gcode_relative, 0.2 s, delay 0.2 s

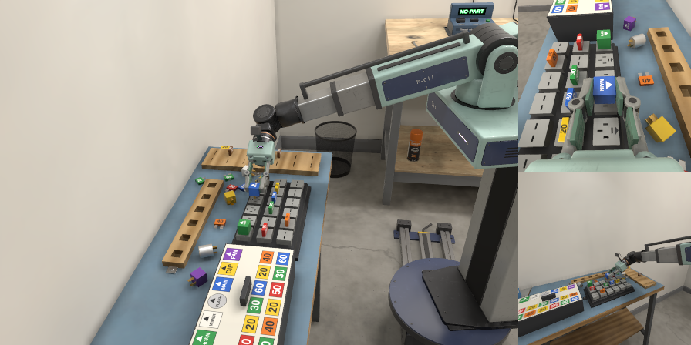R 693 130 908, 21 88 -42, 97 -24 0, 27. Base. Camera 674 1113 1588, 0 -84 -54, -100 3 -6

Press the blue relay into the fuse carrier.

G91 G1 X-0.7 Y0.4 Z-4.8 A0.1 B-0.2 C0.0 S0.0
